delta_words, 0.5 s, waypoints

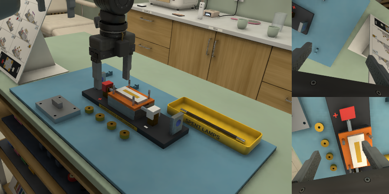R -68 293 628, 0 100 0, 70 0 71, 84. L -259 160 808, 0 100 0, -87 0 49, 110. Camera 1258, 3 48 88, 100 -7 0

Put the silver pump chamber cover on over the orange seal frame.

R left 141 down 31 near 8 tipaway 0 L right 0 tipaway 0
